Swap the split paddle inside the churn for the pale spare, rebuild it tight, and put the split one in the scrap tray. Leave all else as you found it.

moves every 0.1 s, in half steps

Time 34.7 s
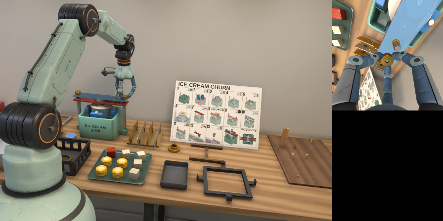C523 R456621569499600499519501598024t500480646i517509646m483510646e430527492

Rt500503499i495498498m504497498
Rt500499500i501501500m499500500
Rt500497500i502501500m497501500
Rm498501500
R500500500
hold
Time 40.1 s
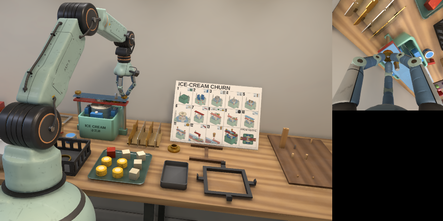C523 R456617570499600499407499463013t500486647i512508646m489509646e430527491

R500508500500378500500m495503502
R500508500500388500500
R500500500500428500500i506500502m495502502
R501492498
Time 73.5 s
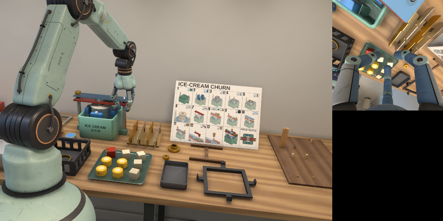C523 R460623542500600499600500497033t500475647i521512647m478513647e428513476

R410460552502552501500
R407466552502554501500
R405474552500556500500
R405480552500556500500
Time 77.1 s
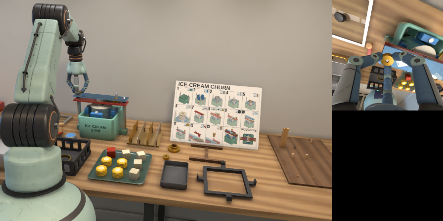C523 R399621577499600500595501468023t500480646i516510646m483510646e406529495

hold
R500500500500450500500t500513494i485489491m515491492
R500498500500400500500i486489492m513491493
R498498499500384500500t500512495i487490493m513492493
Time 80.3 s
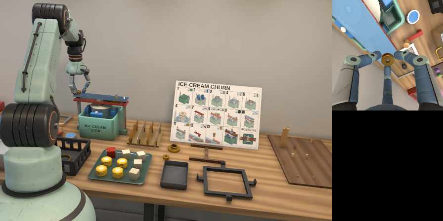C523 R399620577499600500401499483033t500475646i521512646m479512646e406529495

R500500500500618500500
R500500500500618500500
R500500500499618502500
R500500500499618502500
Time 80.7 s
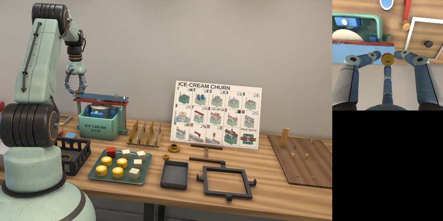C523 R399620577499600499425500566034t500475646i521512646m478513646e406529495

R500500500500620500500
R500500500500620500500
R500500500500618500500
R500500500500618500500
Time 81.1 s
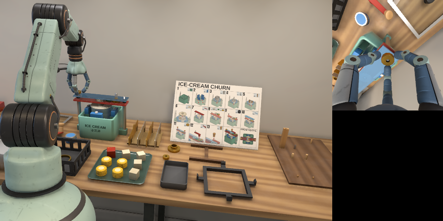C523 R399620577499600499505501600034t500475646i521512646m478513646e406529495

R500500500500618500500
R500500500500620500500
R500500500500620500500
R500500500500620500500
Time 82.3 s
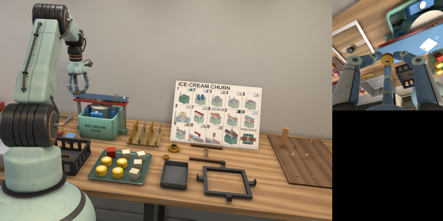C523 R399620577499600499549500413028t500478646i519511647m481511646e407529495

R500500500500524500500t500502499i497498499m503498499
Rt500506497i491495496m508494496
Rt500508496i488493494m510492494
R500500500500490500500
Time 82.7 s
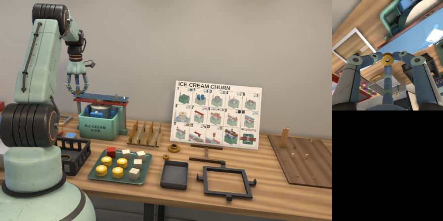C523 R399620577499600499530500405024t500480646i517510646m483511646e407529495

R500500500500450500500t500506497i492496496m507494496
R500498500500406500500
R500498500500386500500t500507497i493494496m509495496
R500500500500382500500t500508497i492493496m511495495
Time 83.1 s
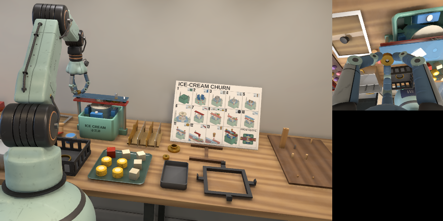C523 R399620577499600499578500437024t500480646i516510646m482510646e406529495

R500498500500380500500t500509496i491492495m512494494
R500498500500382500500t500510496i490492494m513493494
R500498500500382500500m512493494
R500498500500382500500
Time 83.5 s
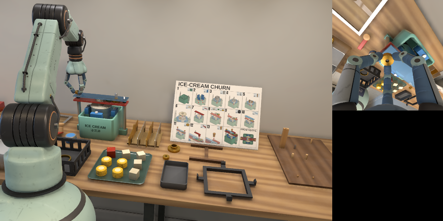C523 R399620577500600499598501522024t500480646i516510646m483510646e406529495

R500498500500380500500
R498498499500382500500
R498498499499382502500
R501498498499382502500
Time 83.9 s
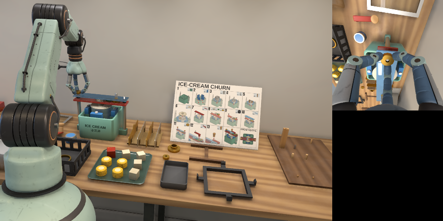C523 R399620577500600499544501590023t500480646i516510646m483510646e406529495

R501498498500380500500
R501498498500380500500
R501498498500382500500
R501498498500380500500
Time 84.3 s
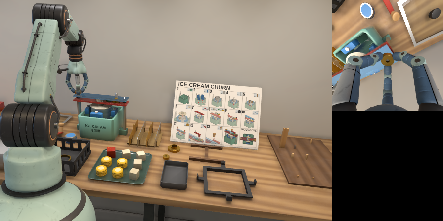C523 R399620577499600499467501594024t500480646i517510646m483510646e406529495

R500498500500382500500
R500498500500382500500i490491494
R501498498500380500500
R501498498500380500500
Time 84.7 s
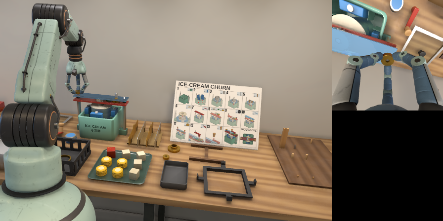C523 R399620577499600499402499522024t500480646i517510646m483510646e406529495

R501498498500382500500
R501498498500382500500
R500498500500382500500
R502498501500382500500t500507497i493493496m509494495
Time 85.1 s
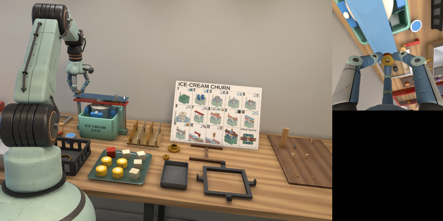C523 R399620577499600499422499437024t500480646i516510646m483510646e406529495

R502498501500382500500t500502499i498498499m503498499
R500498500500390500500t500499500i501501500m499501500
R500500500500430500500t500497500i502501500m498501500
R500500500500482500500
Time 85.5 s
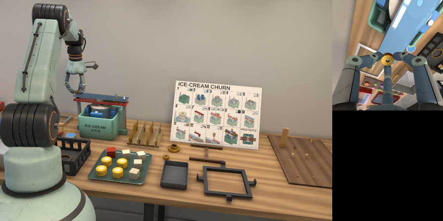C523 R399620577499600499486499401027t500479646i518512646m481511646e406529495

R500500500500546500500m499501500
R500500500500596500500i501500500
R500500500500616500500
R500500500500616500500t500499500i502501500m499500500
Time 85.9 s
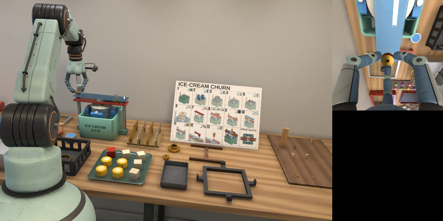C523 R399620577499600499434499425030t500477646i519512646m480512646e406529495

R500500500500620500500
R500500500500618500500
R500500500500618500500i501500500m499501500
R500500500500618500500t500499501
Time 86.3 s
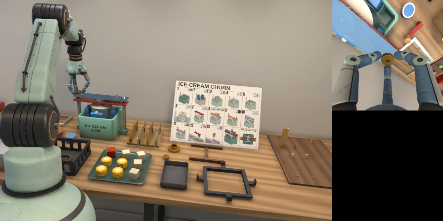C523 R399620577499600499400499505032t500476646i521513646m479512646e406529495

R500500500500618500500
R500500500500620500500
R500500500500618500500
R500500500500618500500
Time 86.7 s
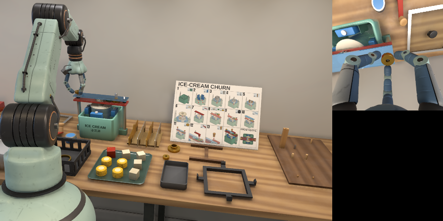C523 R399620577500600500442500581033t500475647i521512646m479513646e406529495

R500500500500618500500
R500500500499618502500
R500500500500618500500
R500500500500620500500
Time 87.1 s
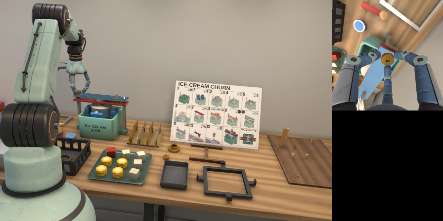C523 R399620577500600499528501596033t500475647i521512646m479513646e406529495

R500500500500618500500
R501500498500618500500
R500500500500620500500
R500500500500618500500
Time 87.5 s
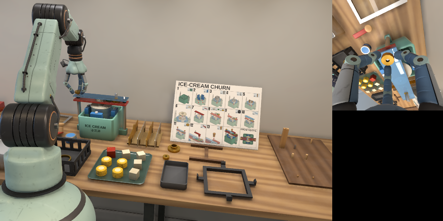C523 R399620577499600499587501549033t500475647i521512646m479513646e406529495

R500500500500620500500
R500500500500618500500
R500500500500618500500
R500500500500618500500t500505500i497498501m503498501
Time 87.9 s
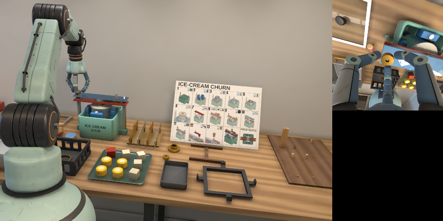C523 R399620577499600499587500451033t500475647i521512646m479513646e407529495

R500500500500618500500
R500500500500610500500t500505500i496498500m504498500
R500500500500570500500t500501499i498499499m502499499
R500500500500524500500t500505498i494496497m506496497
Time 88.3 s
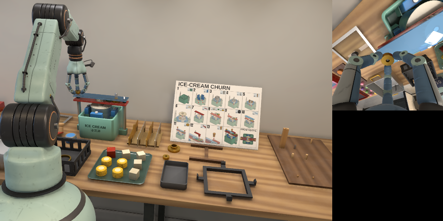C523 R399620577499600499532500405027t500479647i518511647m481511647e407529495

Rt500509496i489494495m510493495
Rt500512495i487493493m512492494
R501500498498490499500
R501500498500448500500
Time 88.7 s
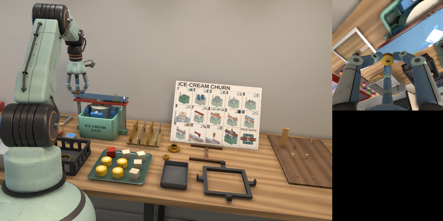C523 R399620577499600499532499405023t500480646i517510646m482509646e406529495

R500498500500406500500m512494494
R500498500500386500500i489492494m513495494
R500498500500380500500
R501498498500380500500
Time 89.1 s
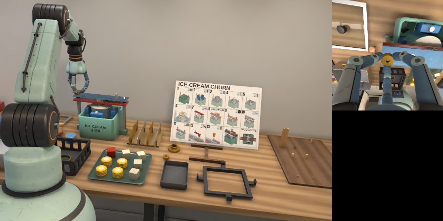C523 R399620577499600499590500456023t500480646i516510646m482509646e406529495

R501498498500380500500
R500498500500382500500
R500498500502382501500
R500498500502382501500
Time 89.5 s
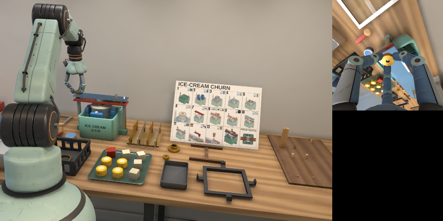C523 R399620577499600499590501544023t500480646i517510646m482509646e406529495

R500500500500382500500
R500500500500380500500
R500498500500380500500i490491494m513496494
R500498500500382500500
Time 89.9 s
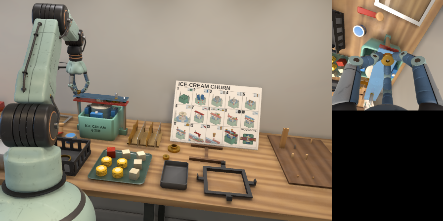C523 R399620577499600499521501598023t500480646i517510646m483510646e406529495

R500498500500382500500
R500498500500384500500
R500498500500380500500
R500498500500380500500
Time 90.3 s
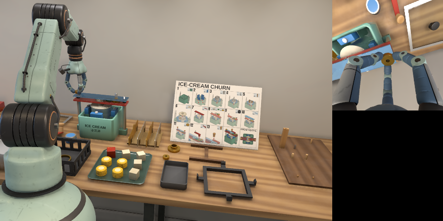C523 R399620577499600499437500578023t500480646i517510646m483510646e406529495

R500498500500380500500
R500498500500380500500
R500498500500380500500i488491494m511494495
R498498499500382500500
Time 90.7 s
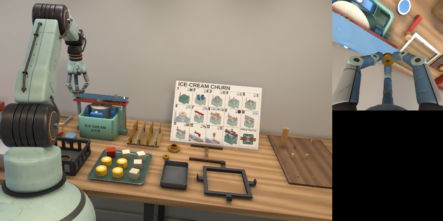C523 R399620577499600499400499499023t500481646i518510646m483510646e406529495

R498498499500382500500
R501498498500382500500
R501500498500382500500t500508496i491493495m509496496
R501500498500380500500t500503499i497498499m503499499
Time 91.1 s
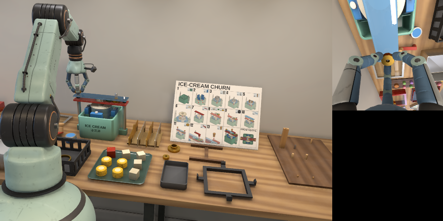C523 R399620577499600499438499422023t500480646i517510646m483510646e406529495

R501498498500388500500t500499500i501500500m499501500
R500498500500432500500t500497500i503501500m498502500
R500500500500484500500t500497500i504501500m498502500
R500500500500544500500
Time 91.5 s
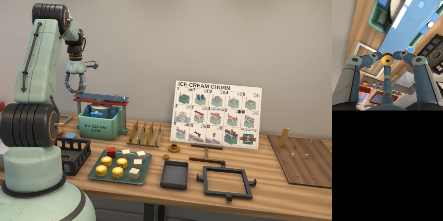C523 R399620577499600499485499401029t500477646i519511646m480511646e406529495

R500500500500594500500
R500500500500614500500t500499500i501501500
R500500500500620500500t500499500
R500500500500618500500t500499500m499501500
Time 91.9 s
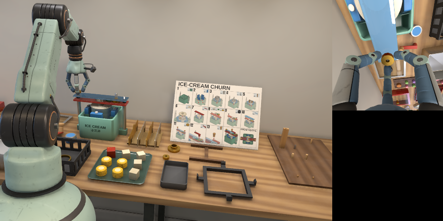C523 R399620577499600499419499442032t500476647i521512646m479512646e406529495

R500500500500618500500
R500500500500620500500
R500500500500618500500
R500500500500616500500
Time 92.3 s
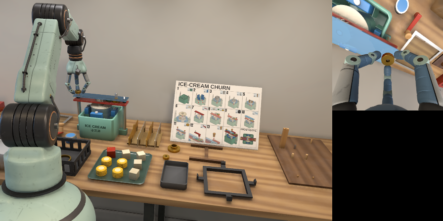C523 R399620577499600500404499528033t500475647i521512646m478512646e406529495

R500500500500618500500
R500500500500618500500
R500500500500616500500
R500500500500620500500
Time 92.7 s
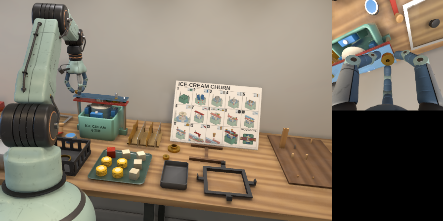C523 R399620577500600500461500592034t500475647i521512646m478512646e406529495

R500500500500620500500
R500500500500618500500
R500500500500620500500
R500500500500618500500
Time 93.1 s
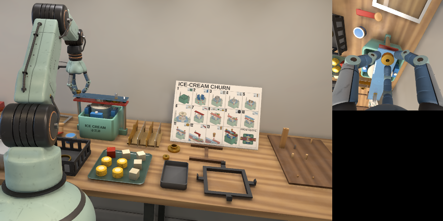C523 R399620577500600499549501587034t500475647i521512646m478512646e406529495

R500500500500618500500
R500500500500620500500
R500500500500618500500
R500500500500618500500
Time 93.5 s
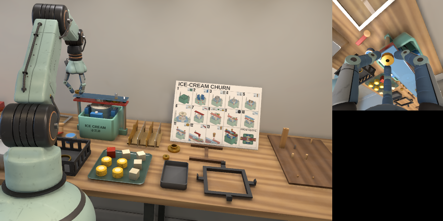C523 R399620577499600499599501516034t500475647i521512646m478512646e406529495

R500500500500616500500
R500500500501616498500
R500500500501618498500t500505500i496498500m504498500
R500500500500618500500
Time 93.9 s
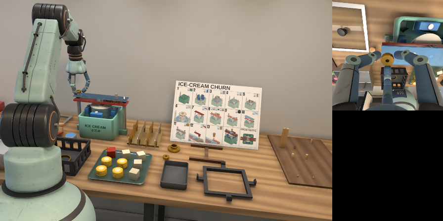C523 R399620577500600499575500433032t500476647i521512646m479512646e406529495

R500500500500612500500t500505500i496498500m504498500
R500500500500568500500t500501500i499500500m501500500
R501500498500522500500t500505498i495497498m505497498
R501500498500504500500t500509496i490495495m509494495
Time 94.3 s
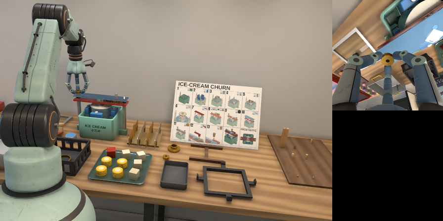C523 R399620577499600499530499405026t500479647i518510646m482511647e406529495

Rt500508496
R500500500500492500500i492496496m508495496
R500500500500450500500
R500498500500406500500
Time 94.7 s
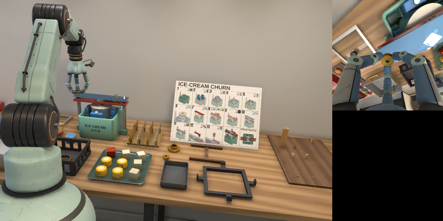C523 R399620577499600499545500411024t500480646i517510646m482510646e406529495

R498498499500386500500t500508497
R500498497500380500500t500509496i491495495m510494495
R501498498500382500500t500510496i489494495m511494495
R501498498500384500500i488494494m511493494
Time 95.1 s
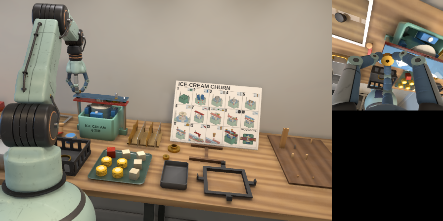C523 R399620577500600499594500467024t500480646i517509646m483510646e406529495

R501498498500380500500
R501498498500382500500t500511495
R501498498500382500500
R501498498500382500500
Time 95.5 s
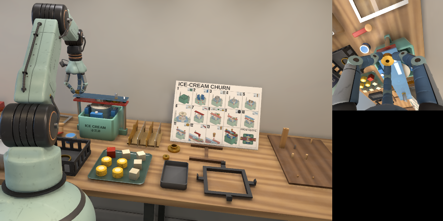C523 R399620577500600499578501562023t500480646i517509646m483510646e406529495

R501498498500380500500
R503498500500382500500
R503498500500382500500
R503498500500382500500
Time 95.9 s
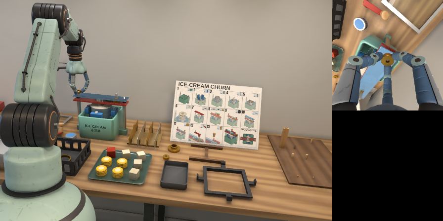C523 R399620577499600500510500599023t500480646i517510646m483510646e406529495

R502498501500382500500
R502498501500384500500
R502498501500382500500
R502498501500380500500
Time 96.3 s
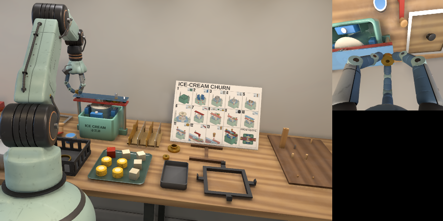C523 R399620577499600499422500562023t500480646i517510646m483510646e407529495

R502498501500380500500
R500498500500382500500
R500498500500380500500
R500498500500382500500
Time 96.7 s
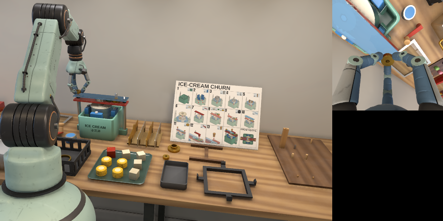C523 R399620577499600499403499477023t500480646i517510646m482510646e407529495

R500498500500382500500
R500498500500382500500t500508497i492494496m509495496
R500498500500382500500t500503499i497498499m503498499
R500498500502388501500t500499500i501501500m499501500
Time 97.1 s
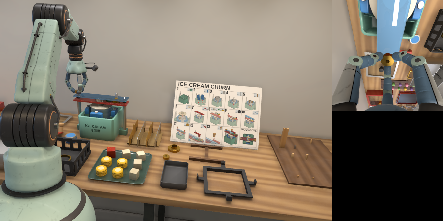C523 R399620577499600499447499415024t500480646i517510646m482510646e406529495

R500498500502430501500t500497500i503502500m498502500
R498500499500484500500
R498500499500544500500
R500500500500594500500
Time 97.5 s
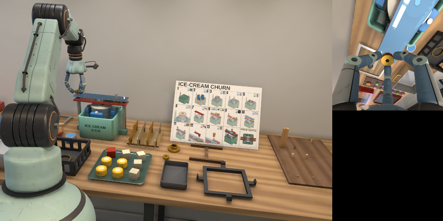C523 R399619577499600499472499404030t500477646i519512646m480512646e407529495

R500500500500616500500
R500502500498618499500t500499500i501500500m499500500
R500500500498618499500
R500500500500618500500i502501501
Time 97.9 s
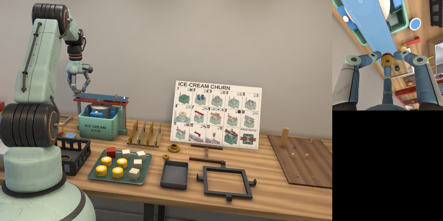C523 R399619577499600499408499462031t500476646i520512646m479512646e406529495

R500500500500616500500m499501501
R500500500500618500500t500499501
R500500500500620500500t500499500
R500500500500620500500
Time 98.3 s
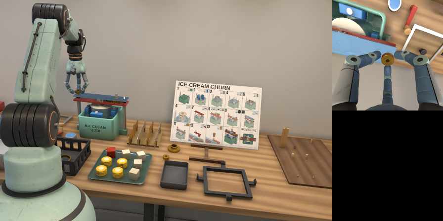C523 R399619577499600499412500548034t500475647i521513647m478513647e406529495

R500500500500618500500
R500500500500620500500
R500500500500618500500
R500500500500618500500
